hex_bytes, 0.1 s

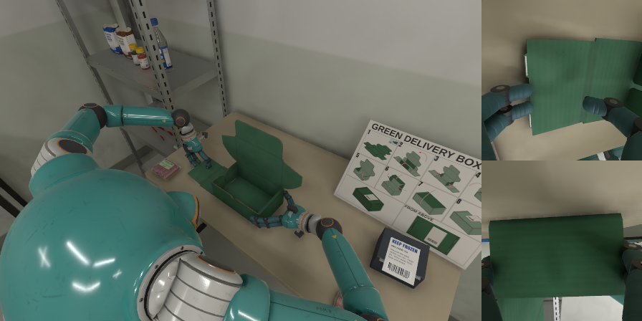R 41 745 527, -69 35 63, -68 0 -74, 126, tips 0 -85 139, 12 72 147, -12 75 144. L -219 767 765, 22 96 -18, 71 -28 -64, 56, tips 0 32 130, 12 -41 134, -12 -41 133. Base. Camera 1573, -5 70 72, 100 7 0

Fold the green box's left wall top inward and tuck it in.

8008008008008008000008008008008008008008008008007F68A277D75B83C821AC78008008008008137F38008197F2800800800
